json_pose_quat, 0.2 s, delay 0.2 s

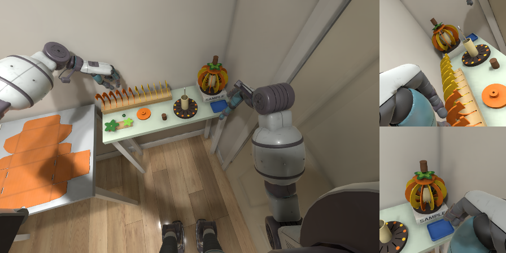R 537 -196 211, 12 46 -88, 88 -46 -12, 119, tips 21 -14 152, 30 130 154, 6 130 155. L 745 353 158, 10 -10 -99, -34 93 -13, 0, tips 22 -43 153, 24 -73 155, 8 -54 93. Base. Camera 116 -4 757, 51 -3 -86, -6 -100 0
{"right": {"position": [0.537, -0.196, 0.211], "rotation": [0.173, -0.837, -0.488, -0.174], "gripper": 0.119, "thumb": [0.021, -0.014, 0.152], "index": [0.030, 0.130, 0.154], "middle": [0.006, 0.130, 0.155]}, "left": {"position": [0.745, 0.353, 0.158], "rotation": [0.041, -0.176, 0.982, -0.058], "gripper": 0.000, "thumb": [0.022, -0.043, 0.153], "index": [0.024, -0.073, 0.155], "middle": [0.008, -0.054, 0.093]}, "base": [0.000, 0.000, 0.000]}

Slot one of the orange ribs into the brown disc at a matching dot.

{"left": {"position": [0.742, 0.353, 0.150], "rotation": [0.042, -0.175, 0.982, -0.053], "gripper": 0.001}}
